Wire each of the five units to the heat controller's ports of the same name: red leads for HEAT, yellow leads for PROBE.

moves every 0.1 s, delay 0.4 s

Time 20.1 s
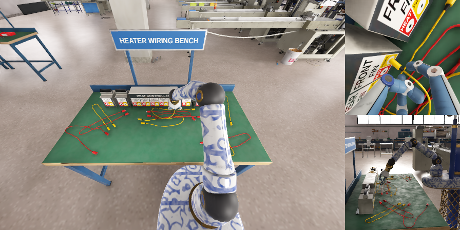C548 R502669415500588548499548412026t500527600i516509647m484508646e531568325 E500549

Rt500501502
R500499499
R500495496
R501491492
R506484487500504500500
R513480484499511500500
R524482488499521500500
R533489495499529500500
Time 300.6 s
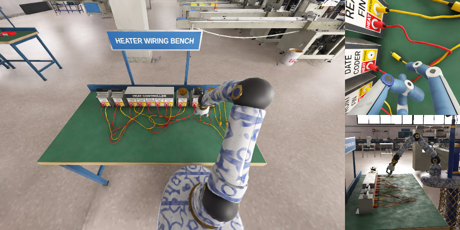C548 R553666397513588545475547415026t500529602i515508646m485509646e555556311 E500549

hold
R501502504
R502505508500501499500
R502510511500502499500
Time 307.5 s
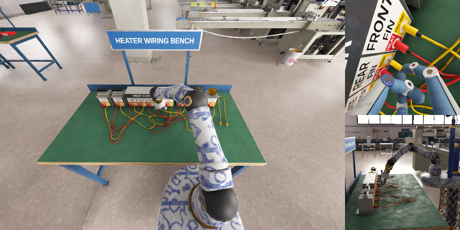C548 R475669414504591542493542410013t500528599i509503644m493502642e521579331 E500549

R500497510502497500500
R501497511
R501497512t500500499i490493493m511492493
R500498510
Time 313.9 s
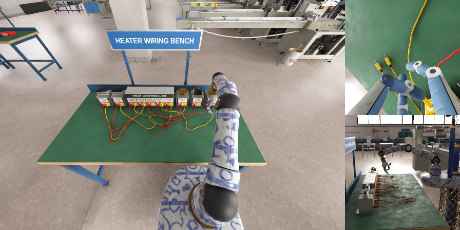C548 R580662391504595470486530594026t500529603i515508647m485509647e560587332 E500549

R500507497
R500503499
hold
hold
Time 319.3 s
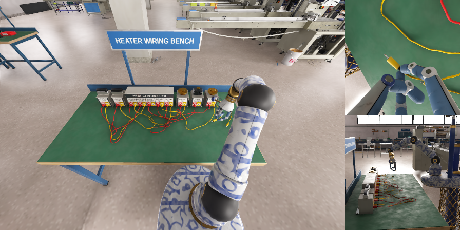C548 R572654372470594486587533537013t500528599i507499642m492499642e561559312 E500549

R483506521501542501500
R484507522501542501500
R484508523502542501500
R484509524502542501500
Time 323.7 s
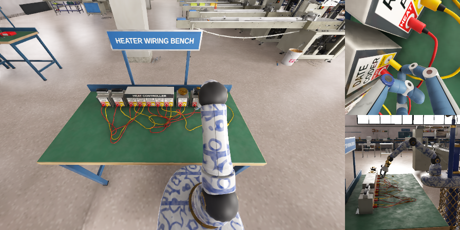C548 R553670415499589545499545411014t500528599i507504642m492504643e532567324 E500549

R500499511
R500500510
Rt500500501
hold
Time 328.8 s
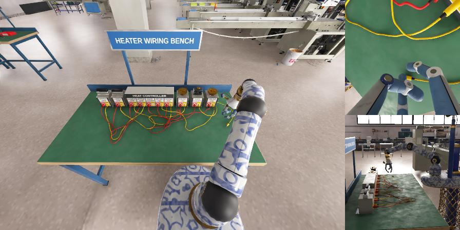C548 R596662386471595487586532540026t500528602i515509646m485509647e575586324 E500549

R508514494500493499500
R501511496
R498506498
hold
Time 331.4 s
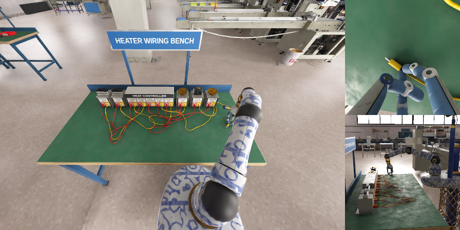C548 R606678380480596479566529569014t500528602i508502643m491503643e578594326 E500549

Ri494498497
Rt500500501
hold
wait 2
Rt500499497i487495492m513495492
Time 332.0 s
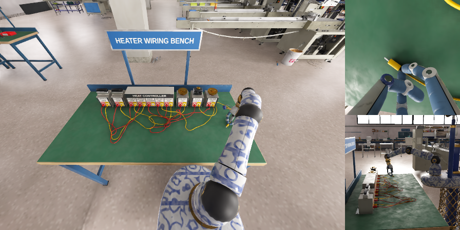C548 R606678380480596479566529569014t500528602i508502643m491502644e578594326 E500549

hold
Rt500500498i487496492
Ri488499493m512498493
hold
Rt500500501
Rt500500502
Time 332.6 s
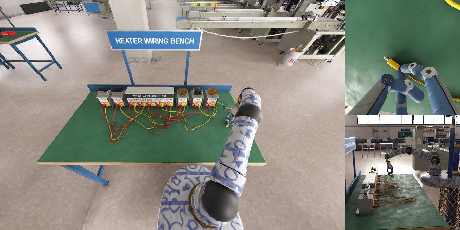C548 R606678380479596479566529569013t500527600i508499643m492500643e578594326 E500549

hold
hold
hold
R498494497
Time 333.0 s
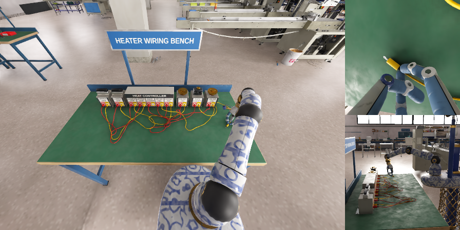C548 R606678380479596479566529569013t500528601i508499642m492500642e578594326 E500549

R495486493
R491475487500496500500
R486467483500491500500
R477461480500485500500e485453482
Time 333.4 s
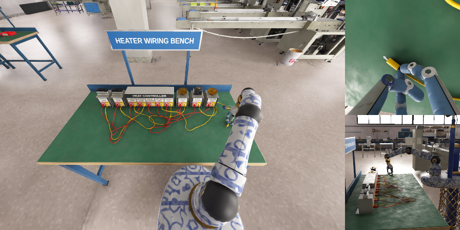C548 R605677379479596479566529569013t500528602i508499642m492500642e578593326 E500549

R467460479499480501500
R459463481498475501500
R454468484498472501500
R451474487498470501500
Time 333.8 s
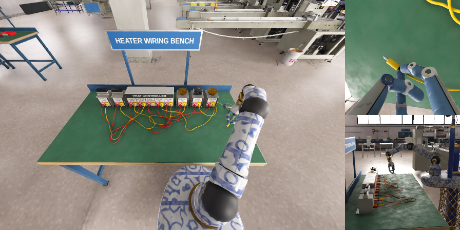C548 R599665373483596477558528577013t500528602i508499642m492500642e573576320 E500549

R449479489498468501500
R449483492498466500500
R449487495498465500500
R449490497498465500500
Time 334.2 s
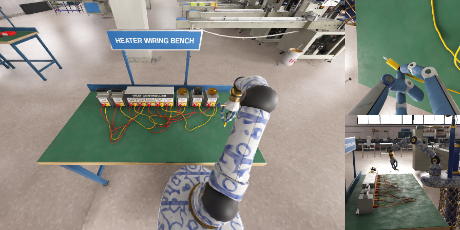C548 R581651366492596471524530592013t500528602i508499642m492500642e562560313 E500549

R450492498498464500500
R451494500498464500500
R451496501498464500500
R452498503498464500500
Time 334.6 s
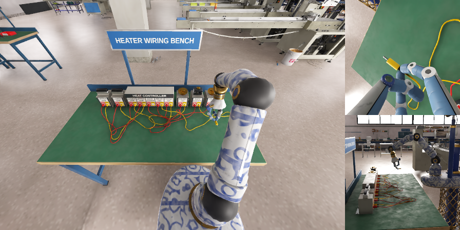C548 R561646363508595470477531592013t500528602i508499642m492500642e550552308 E500549

R452498503498463500500
R453499504499463500500
R453501505500463499500
R454502506500462499500
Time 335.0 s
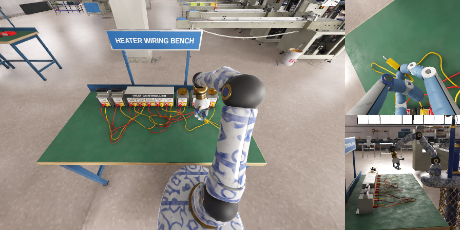C548 R541644364523594476434534568013t500528602i508499642m492500642e541550307 E500549

R454503506500462499500e487502503
R454503507500463499500
R455503509500463500500
R454504510500463500500
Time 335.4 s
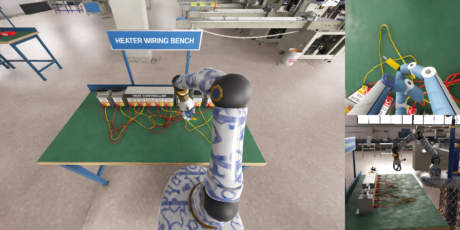C548 R521644366534594491409535524013t500528602i508499642m492500642e533549307 E500549

R455506511500463499500
R455507513501464499500
R455508515501465500500
R455509519501465500500
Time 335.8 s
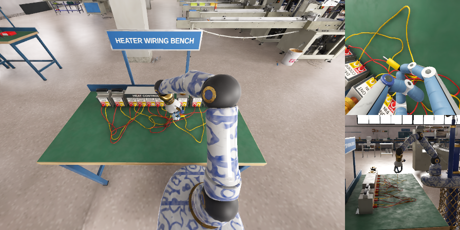C548 R502646370535593510411536474013t500528602i508499642m492500642e528551308 E500549

R457512522501465500500
R458515526501467500500
R460517530501468500500
R460519533501470500500
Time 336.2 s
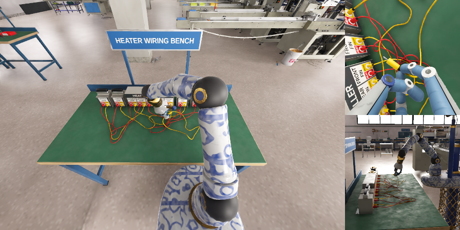C548 R483649377526593527436538433013t500528602i508499642m492500642e523556313 E500549

R462521535501472501500
R473525534501477501500
R485528533501481501500
R494527529501486501500
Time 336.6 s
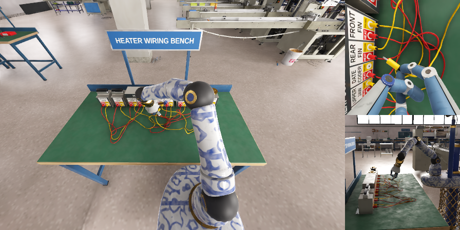C548 R465655389512592537473539412013t500528602i508499642m492500642e518566321 E500549

R500523525501491501500
R502516520501496501500
R502511514
R501506507501500500500
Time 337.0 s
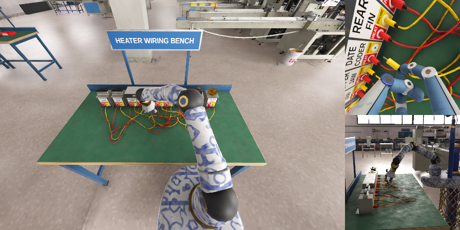C548 R457666402501592539498539408013t500528602i508499642m492500642e515579329 E500549

hold
hold
hold
hold
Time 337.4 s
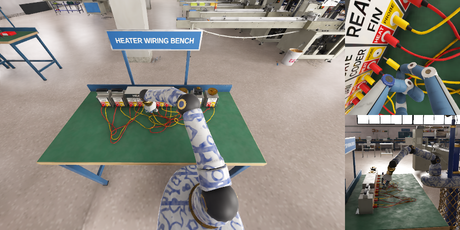C548 R457671408499592539502539408013t500528602i508499642m492500642e514586332 E500549

R499499501
R498498503
R498498505
R498498507500501500500
R499499507
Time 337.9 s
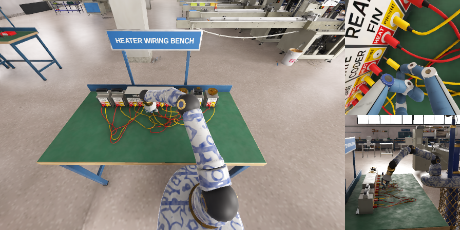C548 R457671408499592540502540408013t500528602i508499642m492500642e514586332 E500549

R499500506500501500500
R500500506
R500499505
R500499503
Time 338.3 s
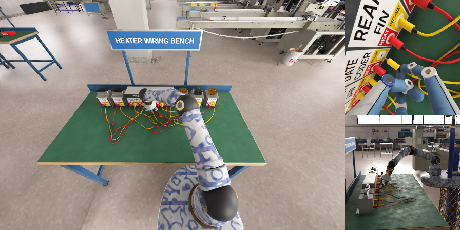C548 R456671411499592540501540408013t500528602i508499642m492500642e513588333 E500549

hold
R500500502
hold
hold
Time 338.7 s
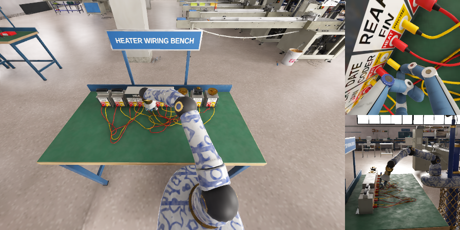C548 R456671413500592540500540408013t500528602i508500642m492501643e512590333 E500549

R501500501
R501500501501500500500
R501498501504501500500
R502497501507502500500
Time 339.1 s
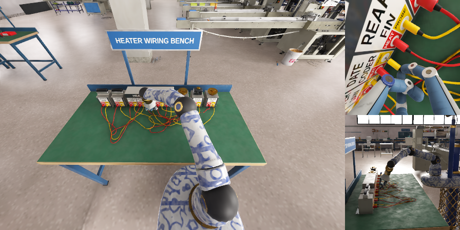C548 R456671413500592540500540408013t500528602i508501642m492501643e512590333 E500549

R502497500
hold
R501500501501500500500
hold
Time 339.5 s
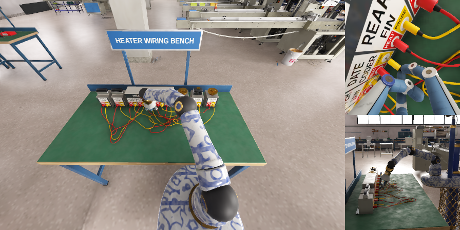C548 R457670413500590544499544410013t500528602i508501642m492501643e512587332 E500549

hold
R500499504
R500499507
R501498509
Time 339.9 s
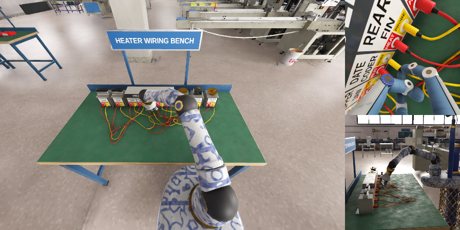C548 R457670413500589546499546411013t500528602i508501642m492501643e512586332 E500549

R501498510
R501497511
R500497512
R501497512t500500499m511493493
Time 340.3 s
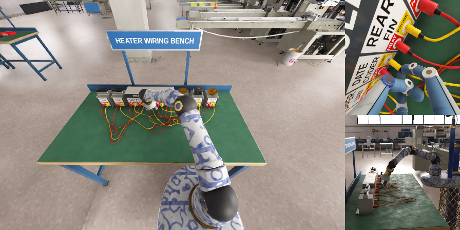C548 R457669415500589546499546411013t500528602i507502643m492503643e512587332 E500549

R501498512i489490492m511491492
R501499511i488491492m512491492
R501500509t500500501
hold
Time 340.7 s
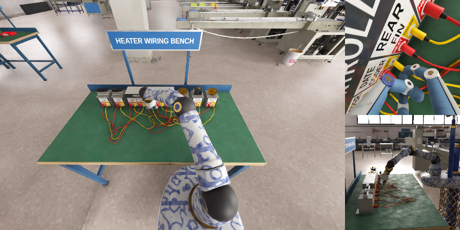C548 R457668418500589545499545411017t500528602i508508644m492507644e511590334 E500549

Rt500500498
hold
hold
R502503504
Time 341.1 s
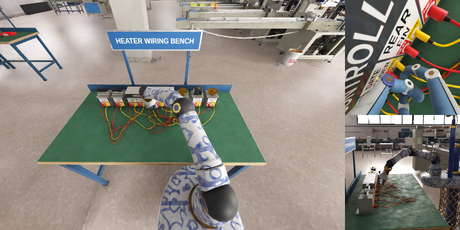C548 R456667419500589545499545411018t500528601i508509644m492509644e510591334 E500549

R502504501
R502506498e505498501
R502506495
R501505495
R501504495t500500503i489497494m513497493
R501503497i489500495m513500494
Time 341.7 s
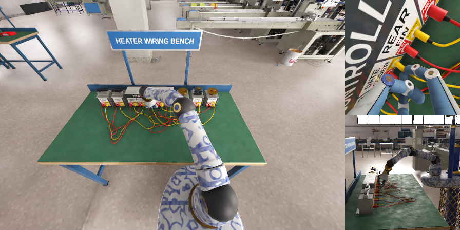C548 R457668418500589546499546411016t500528599i508506643m492506644e511590333 E500549

Rt500500499i489502495
Rm512502495
hold
Ri508505502m492505502
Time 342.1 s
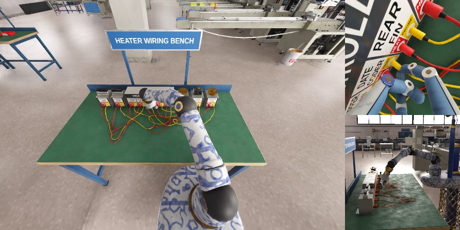C548 R457669416500589546499546411012t500528601i507499642m492499642e512588333 E500549

Ri506503500m494503500
Rt500500501
Ri507504500m494504499
Rt500500502i506506503m494506503
Rt500500502i503505504m497506504
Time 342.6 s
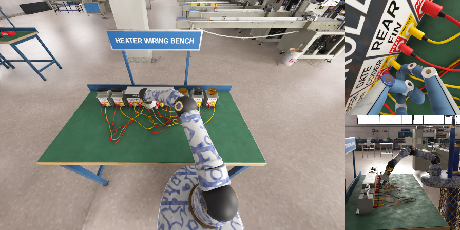C548 R457670416500589546499546411016t500528599i510501642m489501642e512588333 E500549

Ri499503503m501504503
Rt500500499i499502503m501503503
Rt500499497i499501501m500503502
Rt500499498
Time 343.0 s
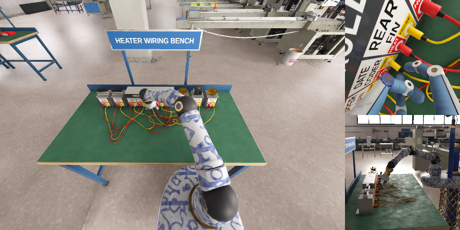C548 R457670416500589546499546411025t500528601i516507644m484505643e512588333 E500549

hold
hold
hold
R500496495t500501501
R500490488t500501502
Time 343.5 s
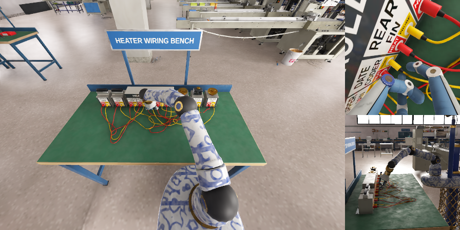C548 R457670415500589546499546411024t500527599i515508646m485507646e512588333 E500549

R500481479t500501502
R501473471t500501502
R500464463
R500459457499501500500t500500501
R500459457
